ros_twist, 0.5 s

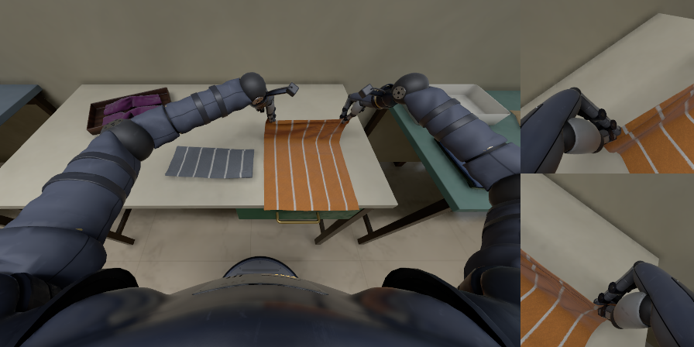R 645 -315 961, 2 18 -98, 99 15 5, 0, tips 14 43 124, 26 48 125, 6 51 126, -10 43 56, -22 42 51. L 647 -41 961, 2 -18 -98, -99 11 -4, 0, tips 16 -45 124, 26 -46 124, 7 -50 127, -10 -43 56, -22 -42 51. Base. Head 0 57. Camera 120 0 1402, 54 0 -84, 0 -100 0

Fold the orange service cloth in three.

right_twist: {linear: {x: -0.094, y: -0.003, z: -0.011}, angular: {x: 0.09, y: -0.28, z: -0.06}}
right_gripper: {position: 0.000}
right_thumb: {thumb_x: 0.000, thumb_y: 0.000, thumb_z: 0.000}
right_index: {index_x: 0.000, index_y: 0.000, index_z: 0.000}
right_middle: {middle_x: 0.000, middle_y: 0.000, middle_z: 0.000}
right_ring: {ring_x: 0.000, ring_y: 0.000, ring_z: 0.000}
right_little: {little_x: 0.000, little_y: 0.000, little_z: 0.000}
left_twist: {linear: {x: -0.102, y: -0.002, z: -0.009}, angular: {x: -0.08, y: -0.29, z: 0.06}}
left_gripper: {position: 0.000}
left_thumb: {thumb_x: 0.000, thumb_y: 0.000, thumb_z: 0.000}
left_index: {index_x: 0.000, index_y: 0.000, index_z: 0.000}
left_middle: {middle_x: 0.000, middle_y: 0.000, middle_z: 0.000}
left_ring: {ring_x: 0.000, ring_y: 0.000, ring_z: 0.000}
left_little: {little_x: 0.000, little_y: 0.000, little_z: 0.000}
cmd_vel: {linear: {x: 0.000, y: 0.000}, angular: {z: 0.000}}
head: {pan: 0.00, tilt: 0.00}
